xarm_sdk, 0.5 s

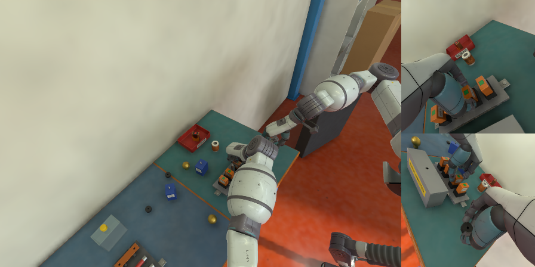R 593 -258 72, 0 0 -100, 94 34 0, 21, tips 21 36 153, 33 79 154, 8 77 154. L 721 -105 61, 1 -1 -100, -95 30 -1, 14, tips 23 -35 152, 23 -84 154, 9 -56 78. Base. Camera 555 453 923, 35 -57 -74, -90 -42 -10
right.set_servo_cartesian([593.0, -257.5, 71.6, -179.9, -0.3, 109.9])
right.set_gripper_position(150)
right.move_thumb(21.5, 36.3, 153.1)
right.move_index(33.5, 78.8, 154.3)
right.move_middle(8.4, 76.7, 154.4)
left.set_servo_cartesian([720.6, -104.8, 60.7, -179.5, -0.2, -107.6])
left.set_gripper_position(103)
left.move_thumb(22.7, -35.1, 152.3)
left.move_index(22.7, -83.8, 154.3)
left.move_middle(8.8, -56.0, 78.3)
base.move(0.0, 0.0, 0.0)

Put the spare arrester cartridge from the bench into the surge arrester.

right.set_servo_cartesian([594.2, -257.7, 71.3, -179.8, -0.3, 109.9])
right.set_gripper_position(40)
right.move_thumb(23.5, 57.3, 147.1)
right.move_index(32.3, 65.6, 150.0)
right.move_middle(8.2, 68.8, 151.4)
left.set_servo_cartesian([721.3, -103.8, 63.3, -180.0, -0.1, -107.6])
left.set_gripper_position(0)
left.move_thumb(24.7, -59.8, 144.4)
left.move_index(26.7, -57.6, 146.3)
left.move_middle(8.9, -56.0, 78.2)
base.move(0.0, -0.1, 0.0)
